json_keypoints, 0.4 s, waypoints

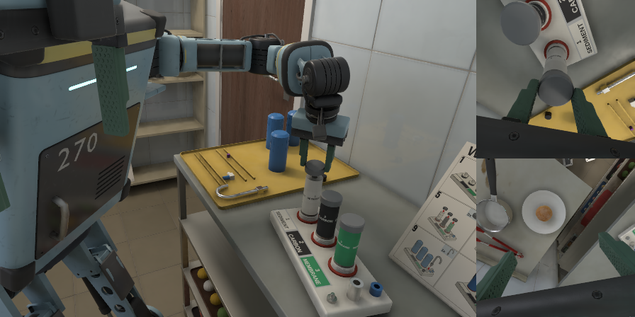R 320 -291 430, 0 0 -100, 0 100 0, 110. L 476 252 187, 2 18 -98, -99 17 1, 45. Base. Camera 500 -466 536, -25 86 -44, 95 30 4
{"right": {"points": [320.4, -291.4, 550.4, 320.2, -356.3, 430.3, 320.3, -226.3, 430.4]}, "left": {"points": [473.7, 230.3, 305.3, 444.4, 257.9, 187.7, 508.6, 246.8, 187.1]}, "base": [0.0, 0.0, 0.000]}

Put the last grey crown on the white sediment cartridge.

{"right": {"points": [319.9, -290.6, 551.2, 319.7, -355.4, 431.1, 319.8, -225.4, 431.3]}, "left": {"points": [474.0, 230.6, 298.4, 450.2, 256.7, 180.5, 504.7, 247.3, 180.3]}, "base": [-0.1, 0.0, 0.000]}
